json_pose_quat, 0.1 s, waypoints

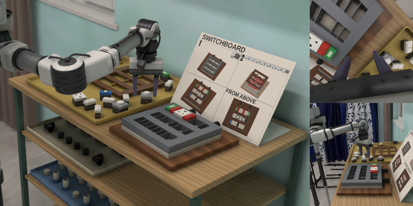R 623 -311 118, 0 0 -100, -73 68 0, 57. Base. Camera -545 -1455 818, 66 62 -41, 70 -71 5
{"arm": {"position": [0.623, -0.311, 0.118], "rotation": [0.001, -0.399, 0.917, 0.001], "gripper": 0.057}, "base": [0.000, 0.000, 0.000]}

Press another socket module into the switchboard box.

{"arm": {"position": [0.611, -0.269, 0.118], "rotation": [0.002, -0.321, 0.947, 0.002]}}
